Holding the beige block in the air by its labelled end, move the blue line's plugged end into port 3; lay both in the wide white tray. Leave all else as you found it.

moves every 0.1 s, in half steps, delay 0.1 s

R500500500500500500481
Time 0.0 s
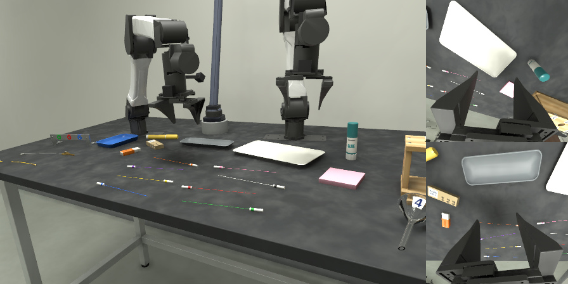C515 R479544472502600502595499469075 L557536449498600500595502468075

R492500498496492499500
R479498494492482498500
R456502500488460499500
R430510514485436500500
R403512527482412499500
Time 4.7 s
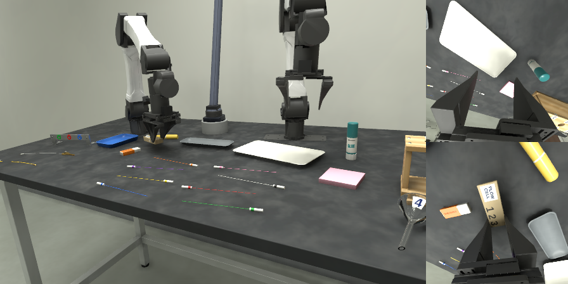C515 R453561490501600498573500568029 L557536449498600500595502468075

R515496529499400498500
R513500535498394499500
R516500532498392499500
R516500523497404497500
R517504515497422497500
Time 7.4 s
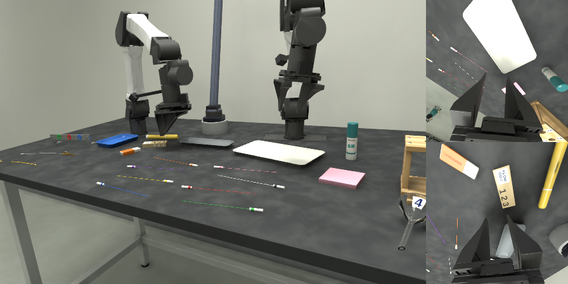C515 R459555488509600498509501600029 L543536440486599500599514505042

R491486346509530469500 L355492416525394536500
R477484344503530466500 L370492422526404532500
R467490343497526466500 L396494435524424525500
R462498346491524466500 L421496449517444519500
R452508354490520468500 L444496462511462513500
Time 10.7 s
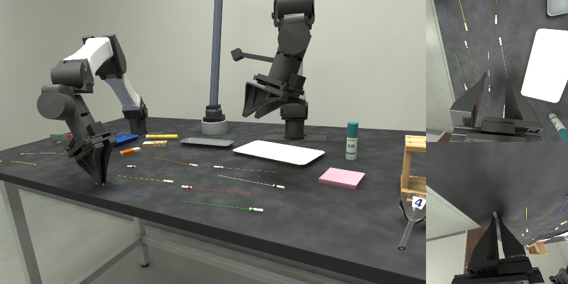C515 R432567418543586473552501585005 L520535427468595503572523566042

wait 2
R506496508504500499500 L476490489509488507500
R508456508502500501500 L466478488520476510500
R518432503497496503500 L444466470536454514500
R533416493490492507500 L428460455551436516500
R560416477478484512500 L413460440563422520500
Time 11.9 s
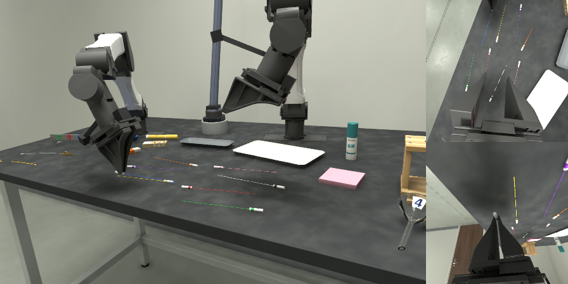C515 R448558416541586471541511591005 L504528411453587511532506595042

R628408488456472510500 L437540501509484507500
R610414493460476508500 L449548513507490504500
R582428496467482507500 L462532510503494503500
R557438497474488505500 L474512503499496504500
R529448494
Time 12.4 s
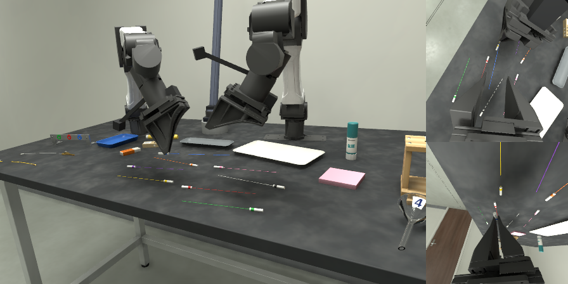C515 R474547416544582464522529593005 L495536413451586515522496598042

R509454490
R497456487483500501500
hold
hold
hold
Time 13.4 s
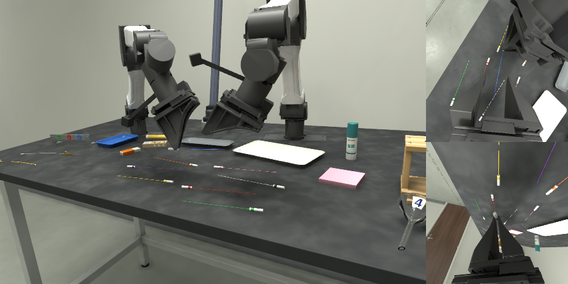C515 R478545417544581461519533592005 L493539412451586514521496598042

L450528517493502510480
L451538519495500509500
L451546518498500508500
L457548511496500505500
L463550504498498501500
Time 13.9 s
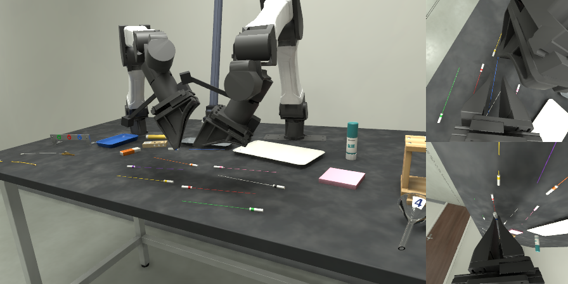C515 R478545416544581461519533592005 L486548417450585515523496597022

L473546501
L482544499501498498500
L488540499
L492536500
hold
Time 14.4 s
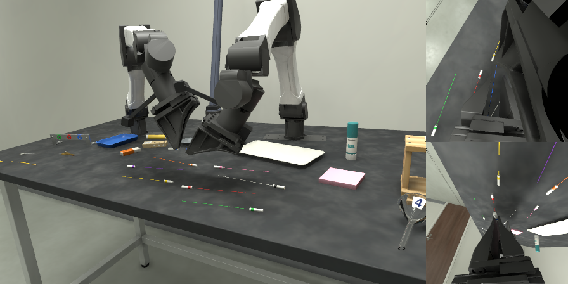C515 R478545417544581461519533592005 L482552418449585514523498597022

hold
hold
L495528503503498497478
hold
hold
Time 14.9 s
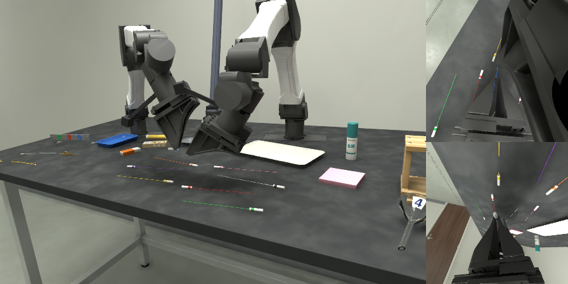C515 R478545417544581462519533592005 L482552417449585513523499597000

hold
hold
hold
R488464490487500501500 L506526508505500495500
R480466490489502503500 L517524505
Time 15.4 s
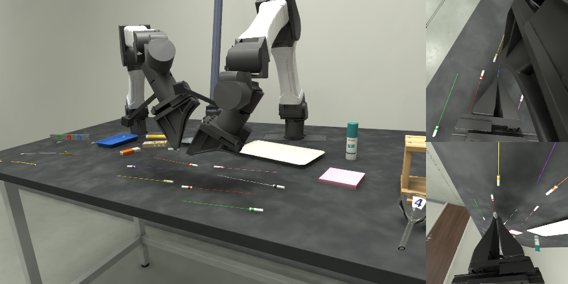C515 R478545417544581461519533592005 L482552417449585513523499597000

R468468489490506506500 L528520504505498491500
R455470490492508508500 L541520503505496489500
R441472490493512510500 L547520503506496487500
R426476490494514513500 L558520500506494485500
R413480492496516515500 L567524498507492483500
R404482494497518518500 L571526497505492481500
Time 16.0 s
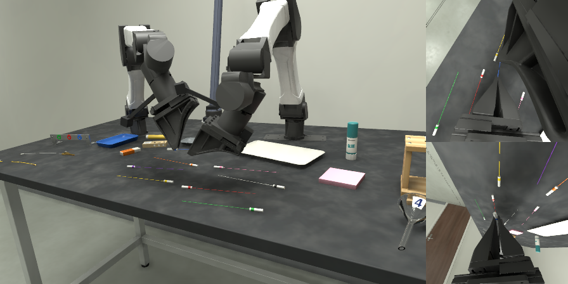C515 R476546416542582461520533592005 L484553415449585512521499598000

R415482501499516518500 L562522503505494483500
R439480510500510515500 L544512506
L529506508501500490500
hold
R481476515
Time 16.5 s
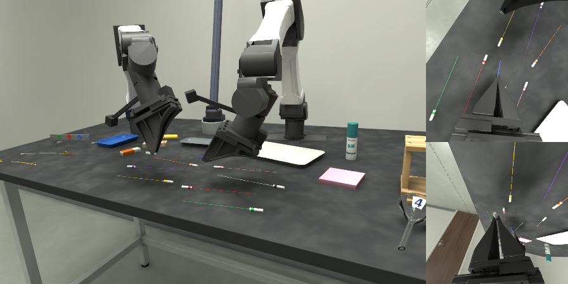C515 R465547414534584458526534590005 L492556414454588512517495598000

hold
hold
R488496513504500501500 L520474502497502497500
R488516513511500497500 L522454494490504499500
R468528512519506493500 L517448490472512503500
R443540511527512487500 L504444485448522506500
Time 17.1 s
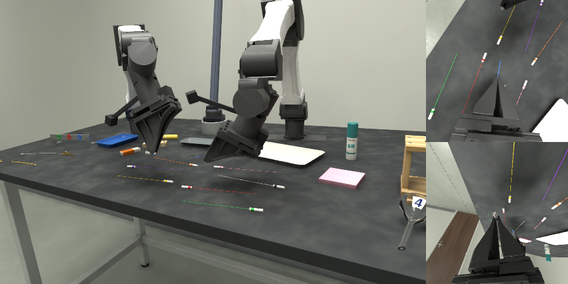C515 R465547415534585459526534590005 L493556415455589513517494598000

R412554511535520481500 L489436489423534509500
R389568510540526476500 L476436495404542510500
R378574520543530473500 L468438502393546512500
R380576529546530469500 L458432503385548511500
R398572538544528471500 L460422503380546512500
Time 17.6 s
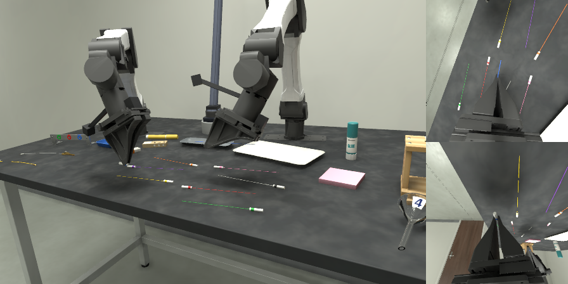C515 R446555414537587467541518590005 L492548417451586489534530589000

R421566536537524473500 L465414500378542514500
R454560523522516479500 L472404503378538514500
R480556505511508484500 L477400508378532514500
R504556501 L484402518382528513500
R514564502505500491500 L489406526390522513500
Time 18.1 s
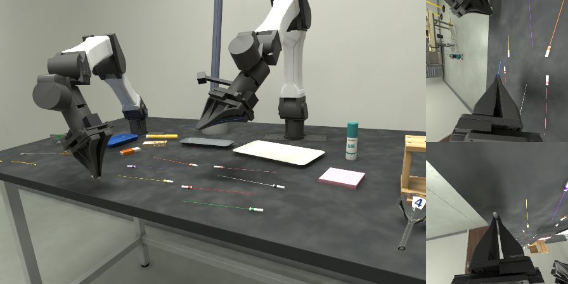C515 R430562417541587473553502585005 L488538423439565456547575546000

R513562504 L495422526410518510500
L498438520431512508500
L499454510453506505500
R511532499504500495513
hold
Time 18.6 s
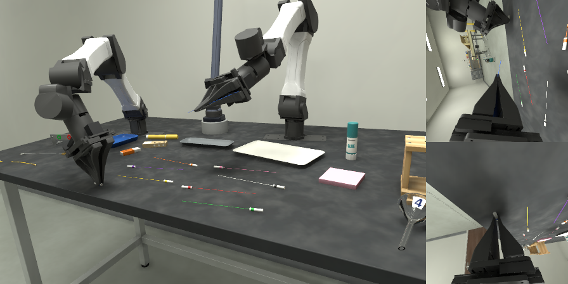C515 R431567418542586473553501585005 L487529429431541441545589508000

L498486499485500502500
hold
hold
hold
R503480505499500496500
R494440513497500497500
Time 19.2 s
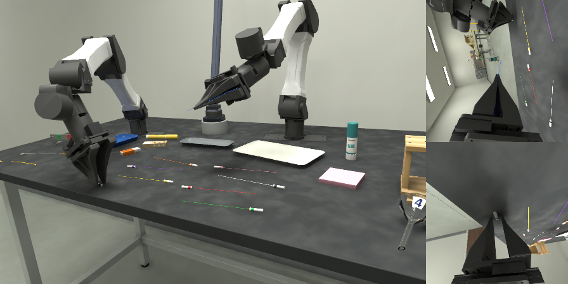C515 R431567417543586473553501585018 L487528428430538439544589505000

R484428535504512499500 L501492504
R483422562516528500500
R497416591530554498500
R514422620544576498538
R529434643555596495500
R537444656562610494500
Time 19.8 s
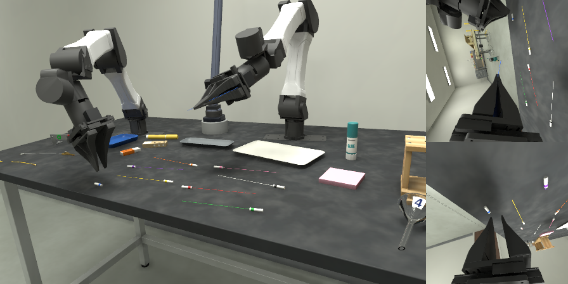C515 R430558425540588474564494577020 L487528428430538439544589505000

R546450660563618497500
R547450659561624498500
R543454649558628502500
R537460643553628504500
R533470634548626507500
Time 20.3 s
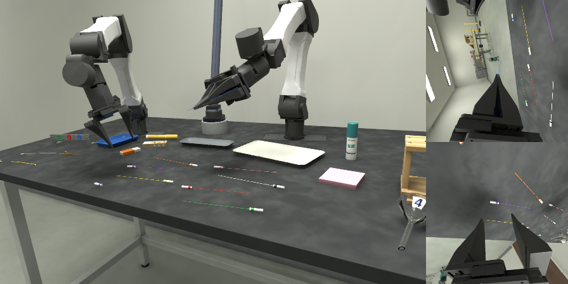C515 R438550451531594483594473522056 L487528428430538439544589505000

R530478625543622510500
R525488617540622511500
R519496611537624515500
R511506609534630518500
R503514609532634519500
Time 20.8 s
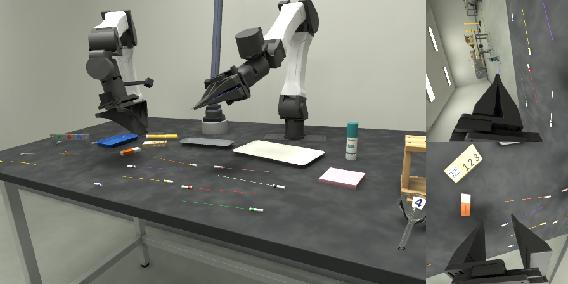C515 R444546473520598491586478455056 L487528428430538439544589505000

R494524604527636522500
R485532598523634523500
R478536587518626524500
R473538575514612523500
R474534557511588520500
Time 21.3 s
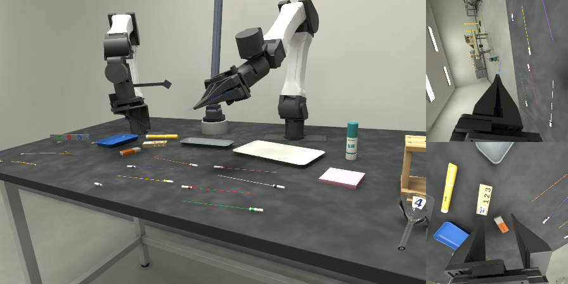C515 R445550492507600497537495407056 L487528428430538439544589505000

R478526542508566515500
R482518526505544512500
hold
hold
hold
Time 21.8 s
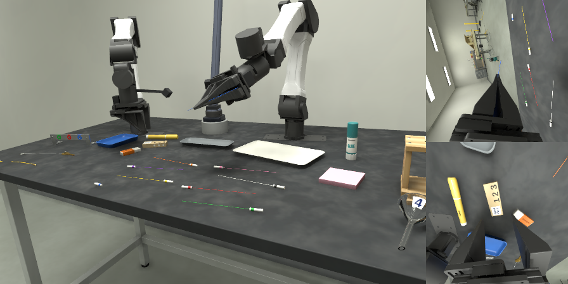C515 R443554498500600500500500400056 L487528428430538439544589505000

hold
hold
R491520502499500504494
R489536495497498503500
R487556496
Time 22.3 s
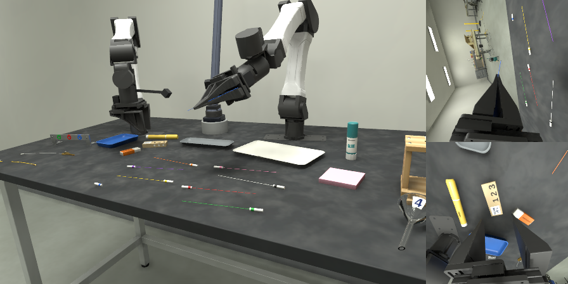C515 R443555498500600500497500400054 L487528428430538439544589505000

R487568496497496503500
R487570496
R489562495
R491550493497496503500
R494538492
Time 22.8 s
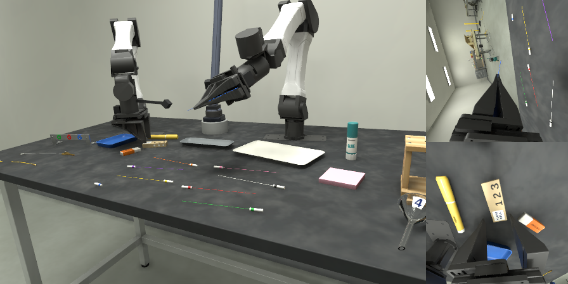C515 R441564500500600502498502400050 L487528428430538439544589505000

R493528494
hold
hold
R492512498499498504500
hold
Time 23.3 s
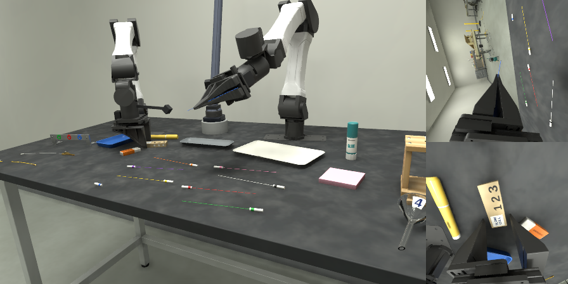C515 R441567500500600501498501400050 L487528429430538439544589505000

R492512500501498504460
R492512500501498504460
R492512500501498504460
R492510500499498504490
R492510500499498504490
R492510500499498504490
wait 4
R493482502501498504500
R493452502
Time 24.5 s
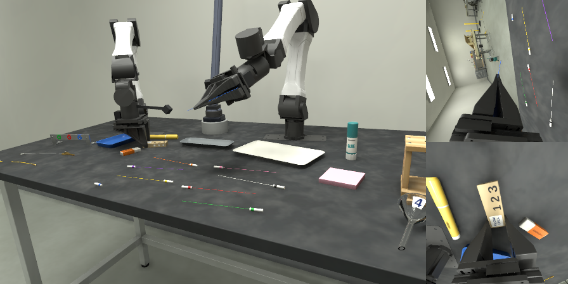C515 R441567499500600501498501400029 L487528429430538439545589505000

R501424498498494501500
R511402482493488496500
R519410462490478493500
R528430445492466492500
R538440415486452490500
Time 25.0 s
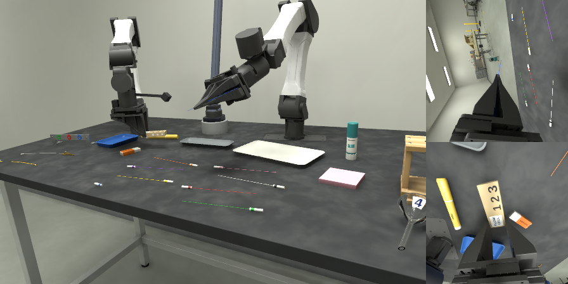C515 R442556495501600496502496400029 L487528429430538439545589505000

R547440382480438490500
R553430355470426489500 L496492505494500500500
R555422339461420489500 L492494508496502501500
R555426333458416493500 L482496514496504501500
R553434334457414496500 L472498519498506501500
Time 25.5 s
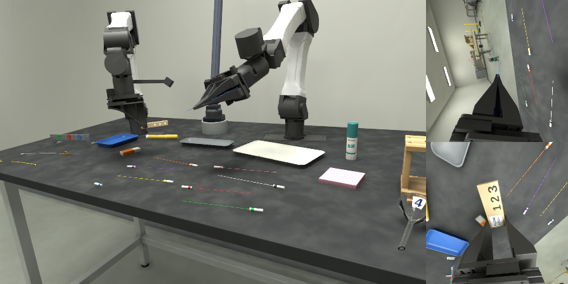C515 R448545472507599484533483407029 L486528429430538439545589504000

R548444343459416499500 L463498527499510504500
R544452357458420501500 L456496531499512504500
R538462380464432502500 L453494533499512504500
R533472403468442503500 L455492533499510504500
R528482431477456502500 L462490525499508504500
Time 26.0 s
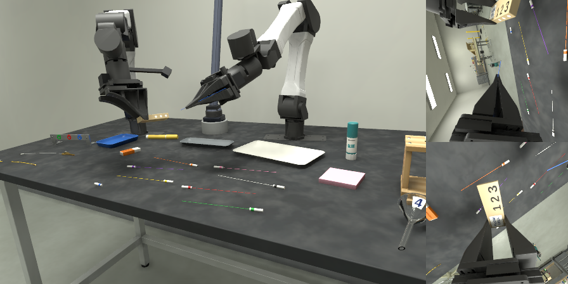C515 R454535445515593467566465433029 L481528435425538445545589501000

R525490455 L469486514498504506500
L479486502
R518496480492486498500
L485486494496498505500
L488486492
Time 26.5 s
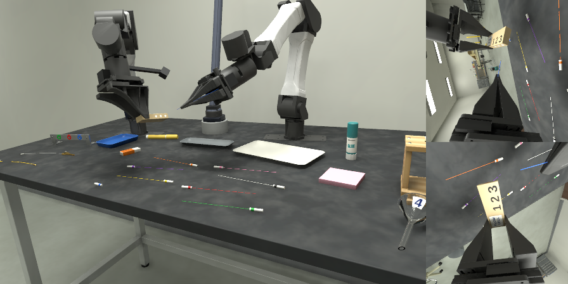C515 R456534440518591463575463445029 L478529439423538448545589500000

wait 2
L483484495496502505500
L476482495496504505500
L466486497495508505500
L457490498495512505500
L449492498495514505500
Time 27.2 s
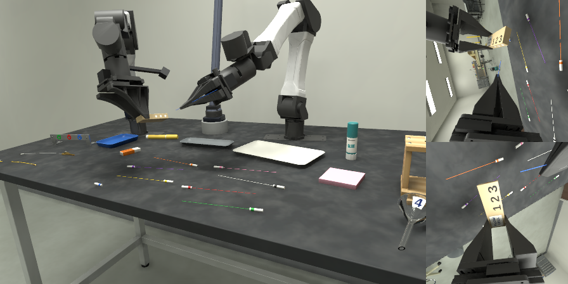C515 R456534440518591463575463445029 L477529439423539449545589500000

L449492498495514503500
L452490499
L461486499493512504500
L469484500
hold
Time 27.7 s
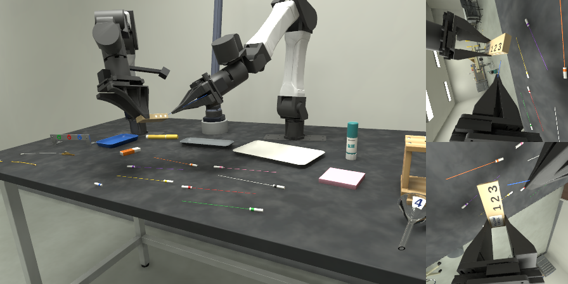C515 R456534440518591463575463445029 L471531439422540453546589499000

hold
hold
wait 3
L486490506494504500500
L489498511493504496500
hold
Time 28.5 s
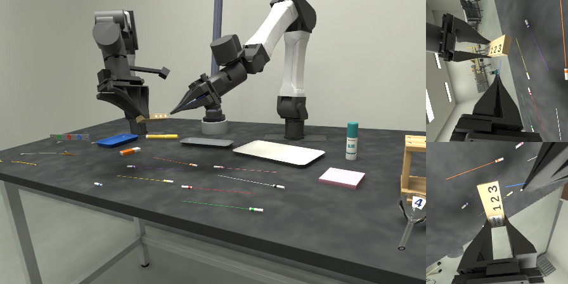C515 R456534440518591463575463445029 L471532439421540453546589498000

L492500506493502496500
hold
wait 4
L497504503501496496500
L496508507505494495500
L495512509507492496500
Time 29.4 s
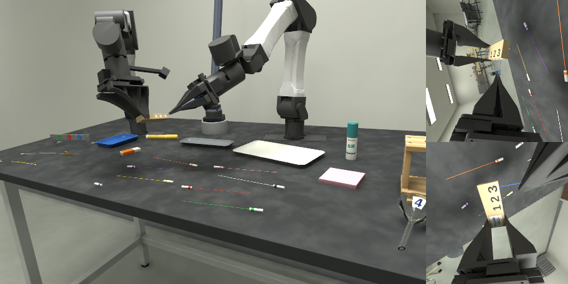C515 R456534440518591463575463445029 L470532440421540453547588496000

L495512509509490496500
hold
L498510506507492496500
hold
hold
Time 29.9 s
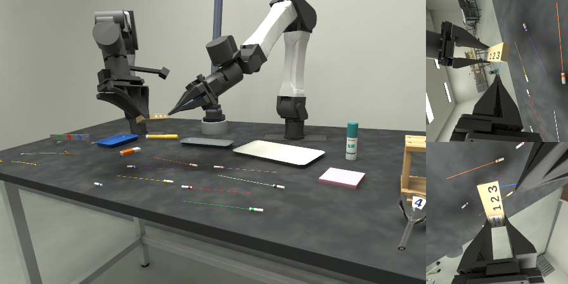C515 R456534440518591463576463446029 L469533441423542452548588499000

hold
R519486483491498493500 L496508515504500499500
R520478481490500491500 L491510526503502503500
R522478481 L488512530
L488512530503500505500
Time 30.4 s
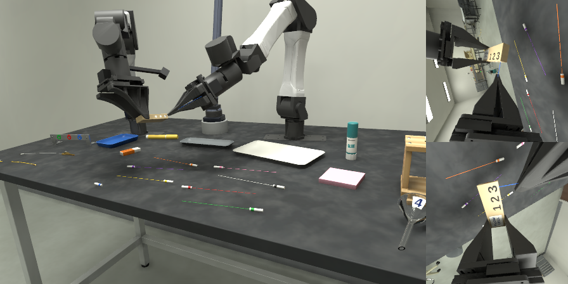C515 R456534440518591463576463446029 L469533441423542452548588500000

R522478481
hold
hold
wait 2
R511488491495500495500 L497504510502502501500
R503496497498500499500 L500498500500500500524
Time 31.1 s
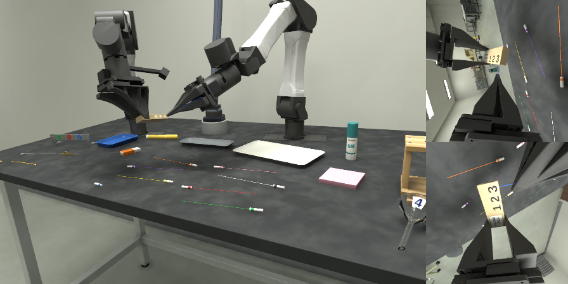C515 R456534440518591463576463446029 L468533442424541450547588500000

R502498499 L499498498
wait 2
R502498499 L501498502500500500500
L512502516503498497500
L526506534505496495500
L542500551506494493500
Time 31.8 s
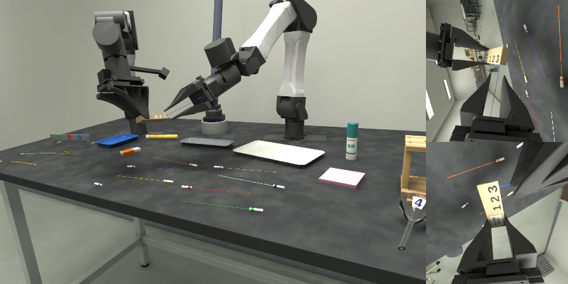C515 R455534440517591463576464446029 L468533442424541449547588500024

L555494557505492495500
L565486512505480497500
L576480451502466501500
L595480392502452501500
L618480354502440501500
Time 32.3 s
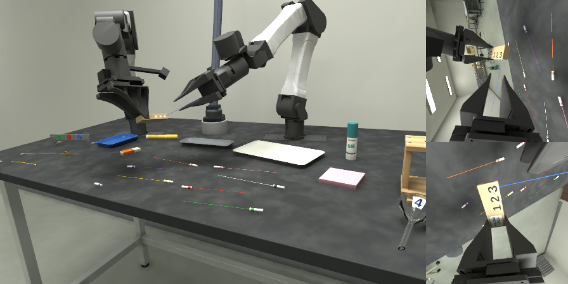C515 R455534440517591463576464446029 L476528445426539444545589502024

L641480344502436499500
R502498499500500500500 L654472352502436501500
R508500500502502501500 L665466361499436502500
R513506506510504503500 L690474364502430499500
R539512509516508502500 L694480386504432499500
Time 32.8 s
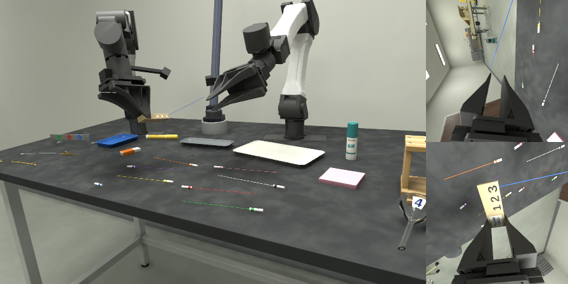C515 R456533439518591462576463446029 L501525417452538421541589518024

R570518509522514502500 L690474406502438501500
R611528512527516501500 L692464421499438502500
R638538520531518502500 L699460435497438503500
R651544532532520505500 L702458453497440503500
R650548542533522507500 L698460468497442503500
